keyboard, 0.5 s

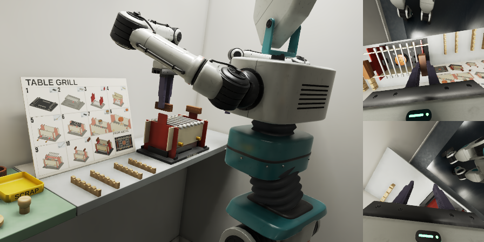R 245 214 1348, 0 100 1, -7 1 -100, 66. L -48 183 1095, 0 100 0, -56 0 -83, 21. Base. Camera 397, 2 21 98, 99 -12 0

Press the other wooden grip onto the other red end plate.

L> f17 x21
